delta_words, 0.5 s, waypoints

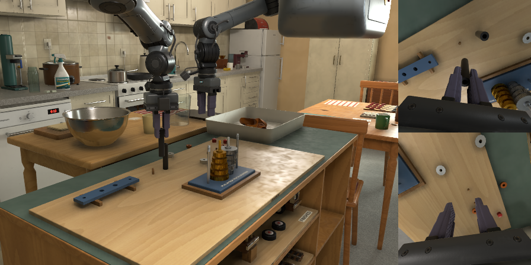R 29 247 1279, 0 100 0, -64 0 77, 40. L -110 272 1057, 0 100 0, 95 0 32, 16. Base. Camera 425, 0 25 97, 100 -1 0

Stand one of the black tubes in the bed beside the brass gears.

R right 0 L right 138 up 80 near 106 tipnear 1 cw 29 close 8 B500500500
